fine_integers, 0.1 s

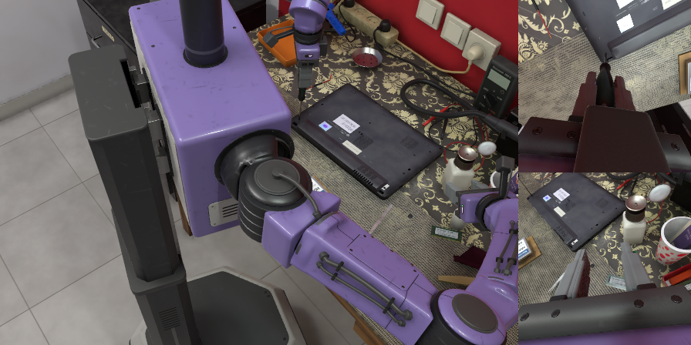R 512 -168 178, 20 79 -58, 97 -24 0, 42. L 349 266 162, 0 -1 -100, -30 -96 1, 23. Base. Camera -107 -685 1096, 21 59 -78, 94 -34 -1
51168,-16834,17791,-18709,-14621,-9704,4206,34876,26641,16155,31000,-4691,-62,2320,0,0,0

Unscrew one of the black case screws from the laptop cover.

51167,-16810,17786,-18710,-14619,-9698,4206,34612,26951,15948,30855,5536,-25,33,13,-1,-3
